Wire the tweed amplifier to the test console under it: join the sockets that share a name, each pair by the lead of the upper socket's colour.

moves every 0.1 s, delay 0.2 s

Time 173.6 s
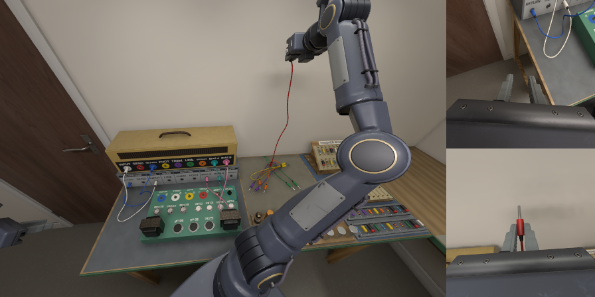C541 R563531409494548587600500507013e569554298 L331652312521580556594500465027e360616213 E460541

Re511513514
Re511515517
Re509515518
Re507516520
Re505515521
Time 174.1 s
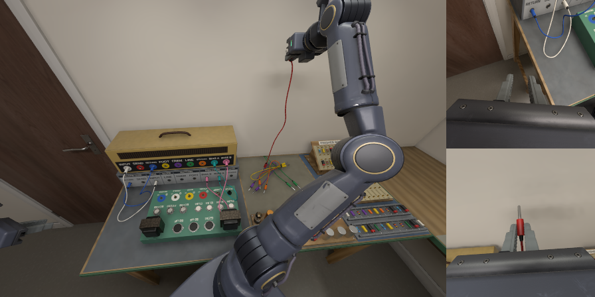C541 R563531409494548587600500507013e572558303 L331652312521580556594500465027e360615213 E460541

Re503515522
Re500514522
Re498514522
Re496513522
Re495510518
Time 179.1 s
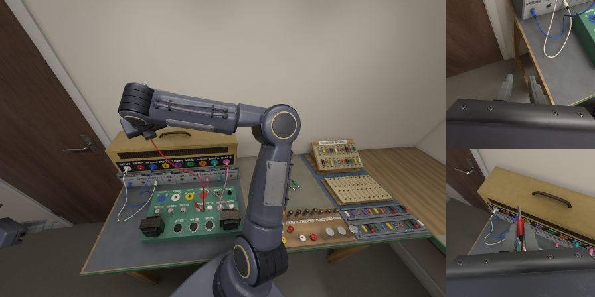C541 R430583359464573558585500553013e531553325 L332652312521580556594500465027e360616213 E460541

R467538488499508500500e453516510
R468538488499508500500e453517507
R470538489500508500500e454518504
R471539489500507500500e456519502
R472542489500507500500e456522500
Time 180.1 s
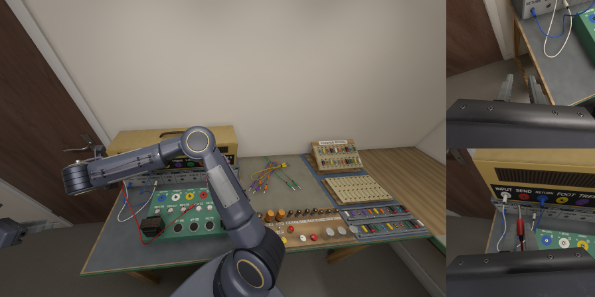C541 R395628348482574565596500527013e483572332 L332652312521580556594500465027e361615213 E460541

R486525520498510500500
R493527528498509500500
R497533527498507501500e489528506
R500542518499504501500e492529508
R502549507e492527506
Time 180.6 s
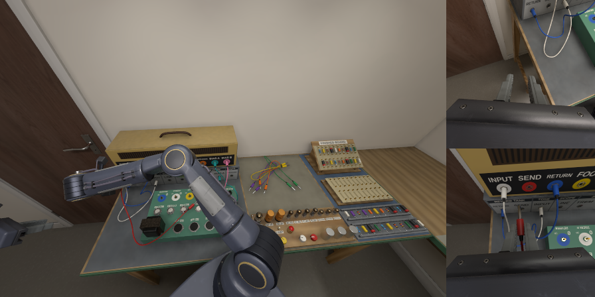C541 R386647356494576564600499510013e467586329 L332652312521580556594500465027e361615213 E460541

R501551501e492527504
R501549501
R501545507
R501535512
R501524513
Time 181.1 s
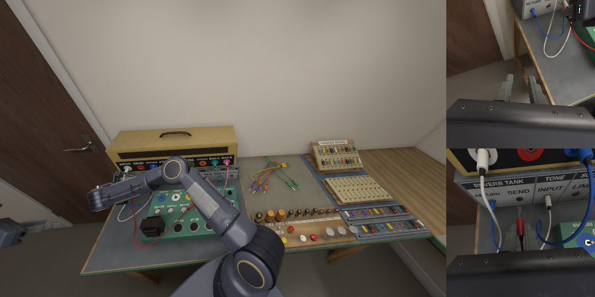C541 R386674360496577564600500507013e463601332 L332652312521580556594500465027e361615213 E460541

R500514512
R501506507
hold
hold
hold
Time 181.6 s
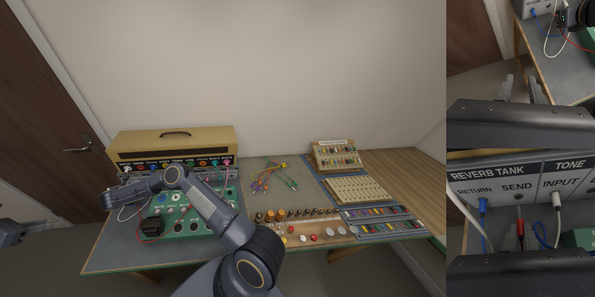C541 R386684366495577564600500507013e462609332 L332652312521580556594500465027e361615213 E460541

hold
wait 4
R501499504499500500500
R501498508
R501499510
R501499510
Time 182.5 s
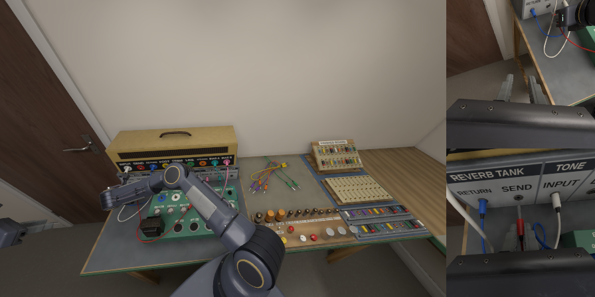C541 R386684367495577563600500507013e462609333 L332652312521580556594500465027e361615213 E460541

R501499509
R500499509
R500499511
R500499514
R500499515e501510502
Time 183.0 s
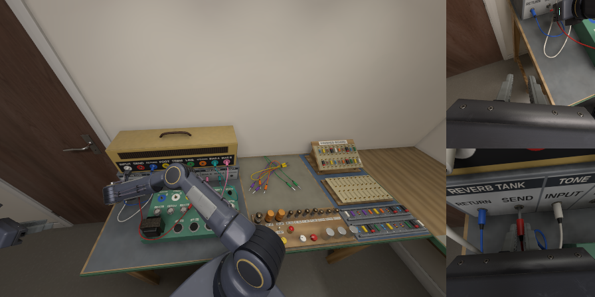C541 R385684372495577563600500507013e462610333 L332652312521580556594500465027e361615213 E460541

R500499516
R500498519
R500498522
R500498519
hold
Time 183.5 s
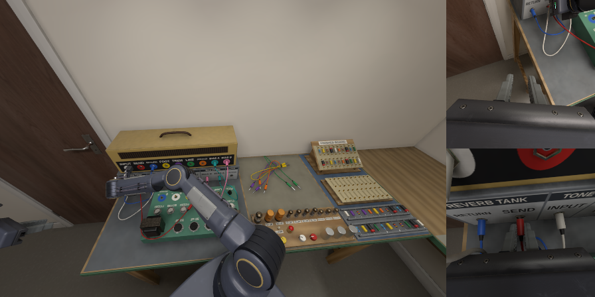C541 R385684379496578562600499507013e462614334 L332652313521580556594500465027e360615214 E460541

hold
R502498507
R502498503502500501515
R502497502
hold
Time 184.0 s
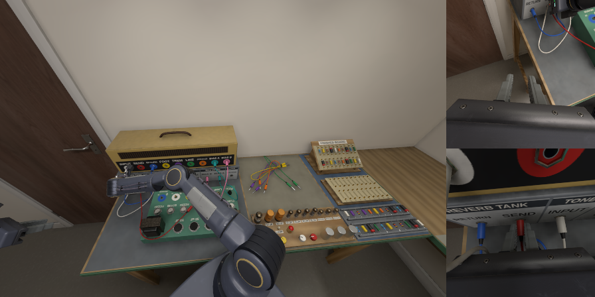C541 R385684379496578562600499508013e462614334 L332652313521580556594500465027e361616214 E460541

hold
hold
R502499499
R502498498 L503499500
R502490492 L513499502500501500500
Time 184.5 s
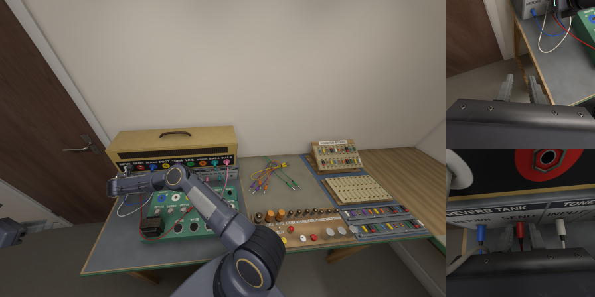C541 R385683379496578563600500507028e462613334 L332652312521580556594500465027e361615213 E460541

R503481485 L524499504499502501500
R503469479 L536498507499502501500
R504461477 L546498510499503501495
R503455477e505474497 L551499510498503501500e501495499
R505452478e506473496 L552500510498503501500
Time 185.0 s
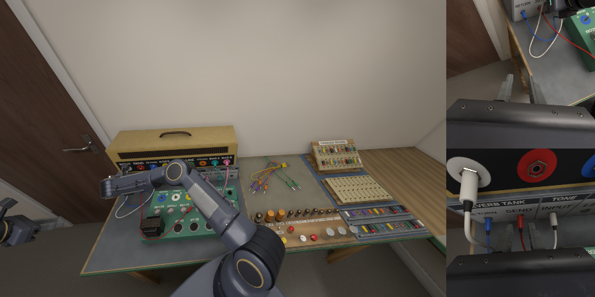C541 R386673372495577563600500508028e463607334 L344652314522581555593500462027e361614211 E460541

R512454481e511472499 L551499511498503500500
R521457483499501500500e518470503 L552499511498503500500
R536470490498501500500e528471511 L553499511498503501500
R548481496497502500500e539474518 L554499511498504501500
R554493502497502500500e542480519 L552499511498504501500
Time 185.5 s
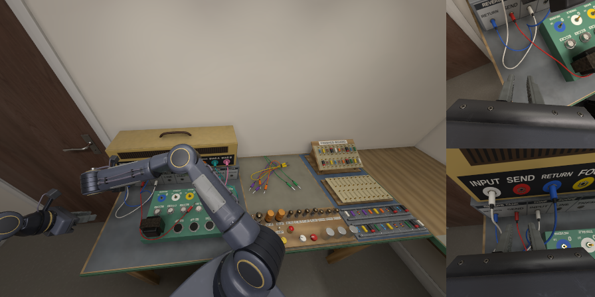C541 R392649361495578563600500507028e470590334 L372652320524583550590500457022e361610212 E460541

R554499504497502499500e543482517 L551499510499503501500
R554501505497502499500e544484514 L551500510499503501500
R555501504496502500500e546484511 L552499510498503500500
R556501505496502500500e547484507 L552499511498503500500
R556500505497502499500e547484503 L552499510498504501500
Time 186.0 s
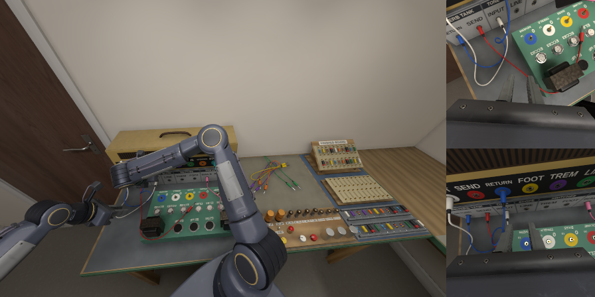C541 R420647362497581559600500504028e493577342 L400652325525585546588500452022e362603222 E460541

R555500504497502499500e547485499 L552501510498504501500
R553500504497502500500e547485495 L550502510499503501500
R554500504497501500500e548484490 L552504510499503501500
R553500503497501499500 L550507510499503501500
R553500503497502499500 L549511509498503501500
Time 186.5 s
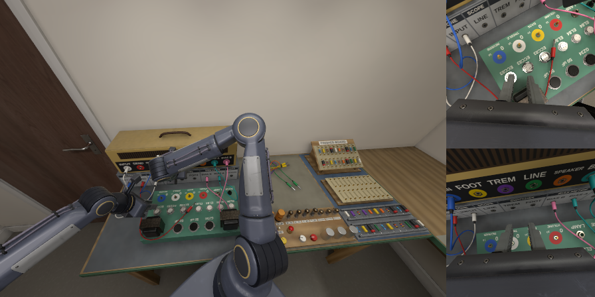C541 R450647364499584554600500501028e520568342 L428653331526587541584500446022e368598240 E460541

R554499504497502500500 L548515509498503501500
R554499504497502500500 L544517509499503501500e521506537
R554500503497502500500 L539517507499502501500e519510532
R552500503497501500500 L524516503
R553499503497501500500 L510514501500501500500
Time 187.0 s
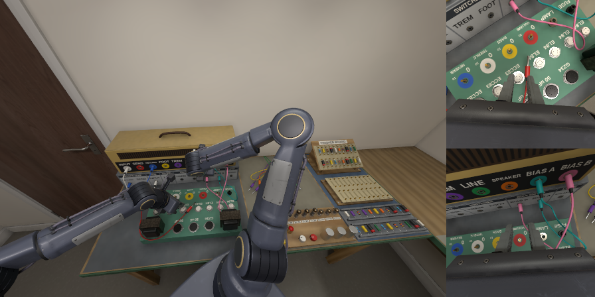C541 R479647366501587549600500498028e543557327 L453661336527589537581500442022e379597261 E460541

R554499503497502499500 L502508499
R553499503497502499500
R554500503497502500500
R553499504497502500500 L500499499
R552499506497501500500
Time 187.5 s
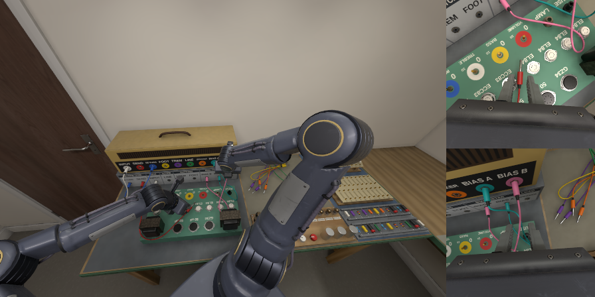C541 R509647368502590544600500496028e548544300 L458666336527589536581500441022e382600267 E460541

R553499509498501500500
R551499511498501500500
R551499514497501499500
R550499517497501499500
R549499518497501500500
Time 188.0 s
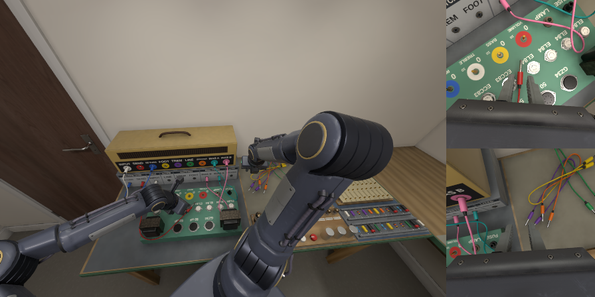C541 R537647373503592540600501492028e542540291 L458666337527589536581500441022e382600267 E460541

R546499518497501500500
R541499516498501500500
R530499512e516508511
R520499507499501499500
R510499502
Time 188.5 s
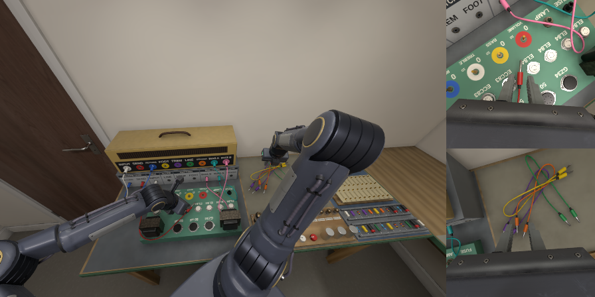C541 R562647382503594535600501490028e550545299 L458666336527589536581500441022e382600266 E460541

hold
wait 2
R500499499
hold
L502501502500500500497
L507505509500499500500
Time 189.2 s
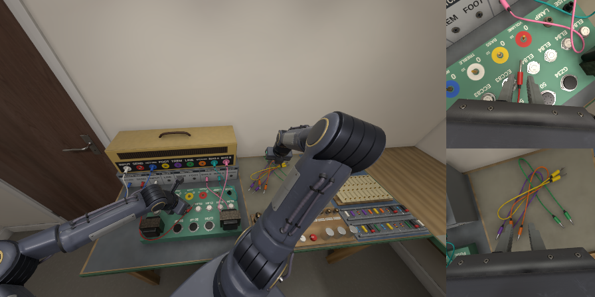C541 R566648384504594534599500490028e553546301 L458666336527589536581500441022e382600266 E460541

L508510510500498500500
L505515505
L502518500
L500518499e499513503
L501515496
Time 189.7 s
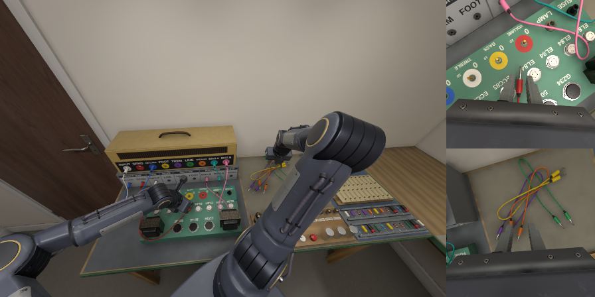C541 R566648384504594534599500490028e553546301 L460671340526589536582500442019e385602270 E460541

L504510492
L504507490
L501504489
L498502490
L498502493
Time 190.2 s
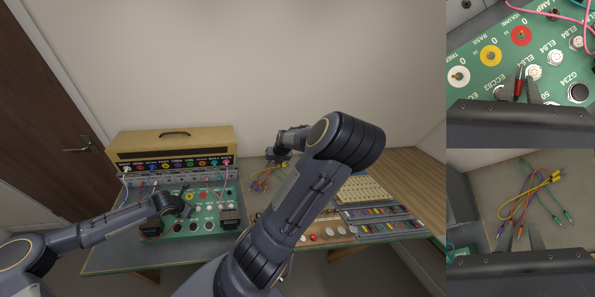C541 R566648384504594534599500490028e553546301 L462678338526589537582500442019e385606272 E460541

hold
hold
L499502497500500500480
hold
hold
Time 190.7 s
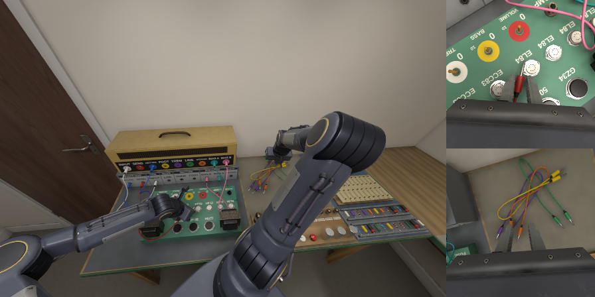C541 R566648384504594534599500490028e553546301 L461678336526589537582500442020e384605270 E460541

hold
hold
hold
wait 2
L499491497
L498479495
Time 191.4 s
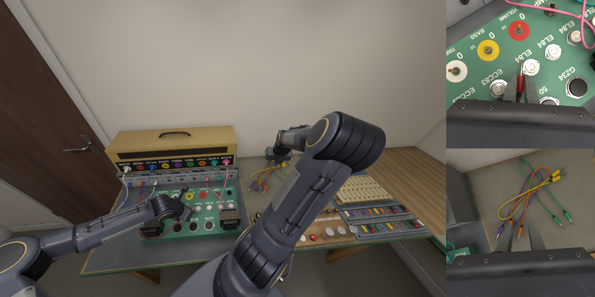C541 R566648384504594534599500490028e553546301 L461678336527589538582500442013e384605270 E460541

L496466491e496482489
L491459485500499500500e493478482
L485459478500497500500e488476473
L480462472500496500500e487476467
L474466473499495500500e485478462
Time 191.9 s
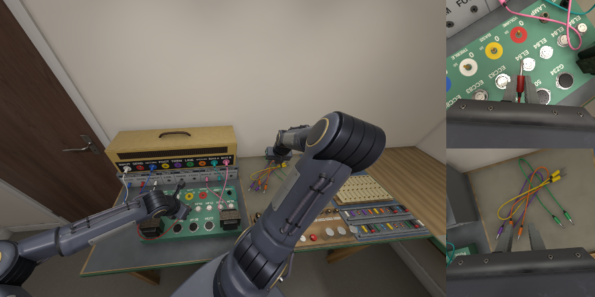C541 R566648384504594534599500490028e553546301 L459666332526589538582500443012e382597265 E460541

L467468477499493500500e485481458
L461470481500492500500e486485456
L457473485500491500500e489488457
L454475490500489500500e492490460
L452477495500488500500e494493465
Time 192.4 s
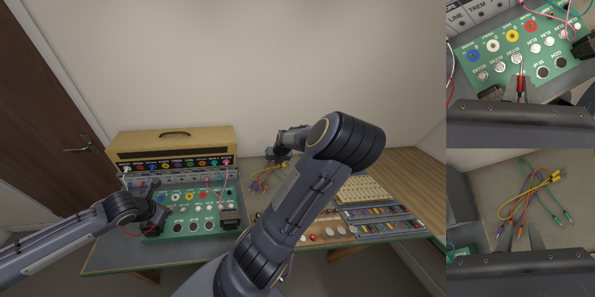C541 R566648384504594534599500490028e553546301 L443647320522589540588500453012e373586243 E460541

L451482503500488500500
L451488511500487500500
L453495521500486500500e499502500
L458501528500487501500e499506513
L462507535500487501500e501508523
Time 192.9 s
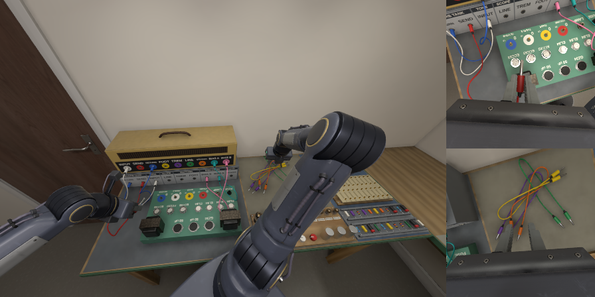C541 R566648384504594534599500490028e553546301 L417636320513589544596499474012e370582227 E460541

L468511538501487501500e502510528
L471514540501488501500e504513532
L474516540501490500500e505516535
L483521541501492500500e507519538
L491525543501495501500e510521541
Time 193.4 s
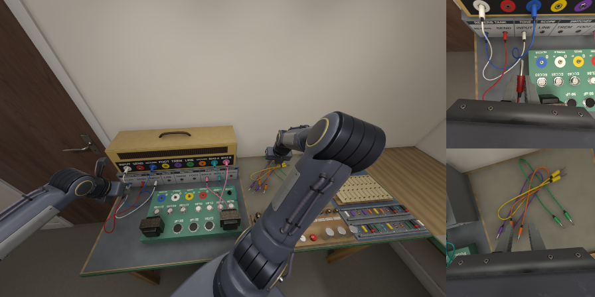C541 R566648384504594534599500490028e553546301 L397641340501589545600500497012e371587239 E460541

L495524541501497501500e513521539
L497519537501497500500e515518536
L498510529e514513529
L499502520e511508520
L500499509e506505511
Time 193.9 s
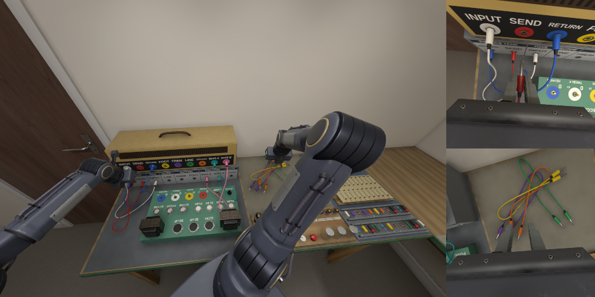C541 R566648384504594534599500490028e553546301 L391653362497589545600499507012e377598259 E460541

L501499502
hold
hold
hold
L500499503499500500500
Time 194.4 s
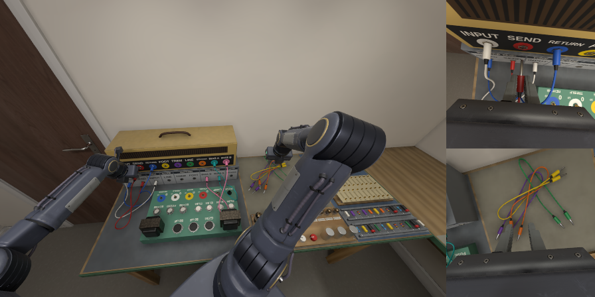C541 R566648384504594534599500490028e553546301 L391653368497589546600500508012e380600264 E460541

L499500507
L499500509
L499499509
L499498508
L499499508
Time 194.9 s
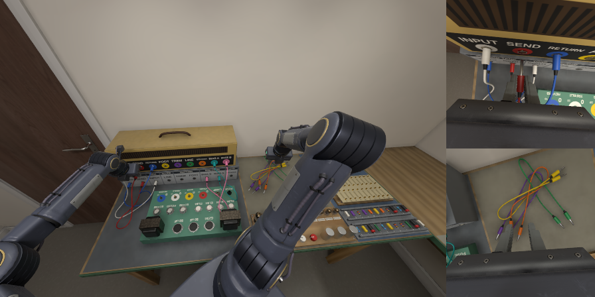C541 R566648384504594534599500490028e553546301 L391653371497589545600500507012e382601267 E460541

L499499510
L499499512
L499499513
L499499514
L499499516
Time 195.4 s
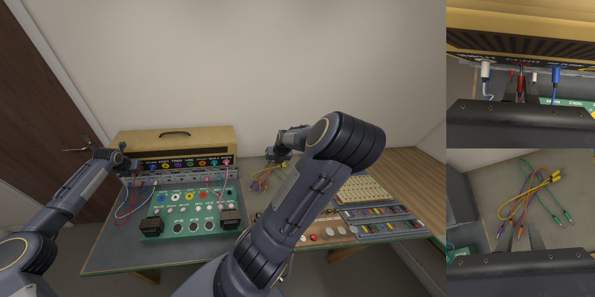C541 R566648384504594534599500490028e553546301 L390653377497590544600500507012e387603272 E460541

L499498517
L499498516
L499498511
hold
hold
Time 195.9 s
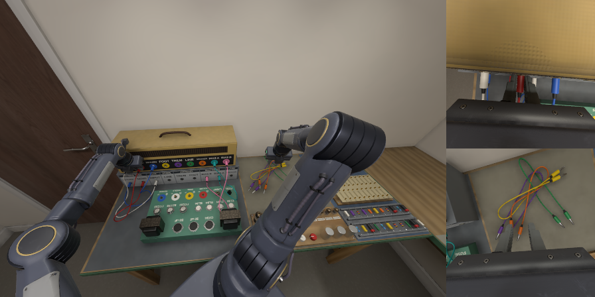C541 R566647384504594534599500490028e553546302 L390654383497591542600500507012e394605280 E460541

hold
L500498505
L500498501504500501515
L501498500
L501498501502500500500
hold
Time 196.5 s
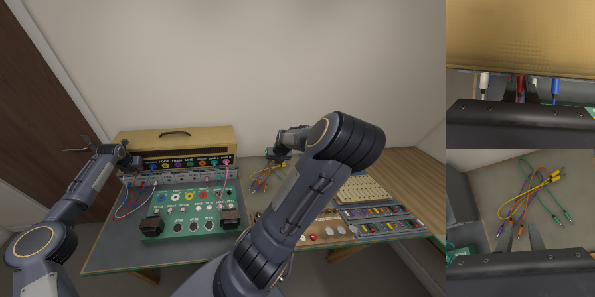C541 R566647384504594534599500490028e553546301 L390654382497590543600500507012e393605278 E460541

hold
hold
hold
hold
hold
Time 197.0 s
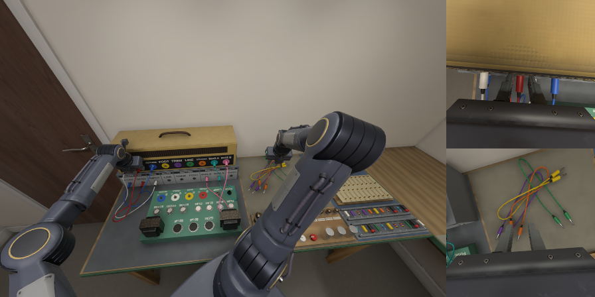C541 R566648384504594534599500490028e553546301 L390654382497590544600500507027e392604278 E460541

R499501499500499500500
R497503501498498500500
R494506503497498501500
R492508505496498500500e513509510
R492510506496497499500e517512512
R492512508496497499500e518515515
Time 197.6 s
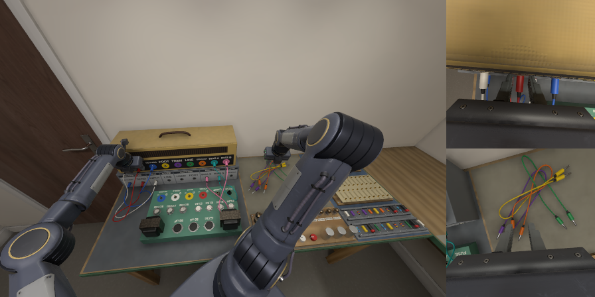C541 R564650385502595531600500492028e555548303 L390653382497590544600500507027e392604278 E460541

R492513511495497498500e520520518
R492512514495498497500e521523520
R494512517497500497500e522526520
R496511521499501496500e523531521
R500509524501503495500e521534521
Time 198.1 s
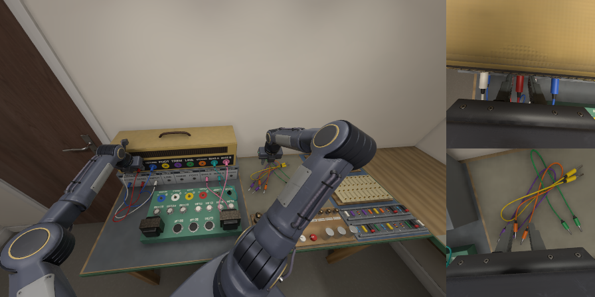C541 R560657392505597522600496497028e565557311 L390654382497590544600500507027e392605278 E460541

R503507528503506494500e520537521
R506505530506510494500e520540520
R511504531508513495500e518542519
R516503531509516495500e515544517
R521503530511519495500e513547516
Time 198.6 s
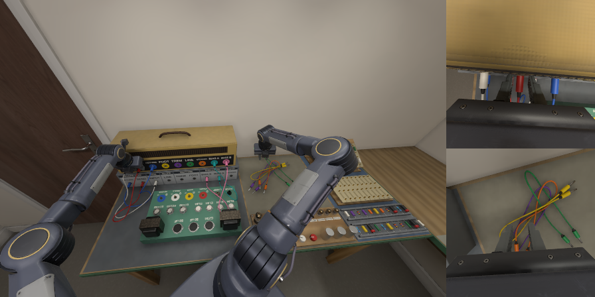C541 R561662407517595525598487484028e577577322 L390654382497590544600500507027e392604277 E460541

R525503526512522496500e511548514
R530503521512525497500e509548511
R533505516511526497500e505547510
R535508509510527497500e503546507
R535510503510527497500e501541505
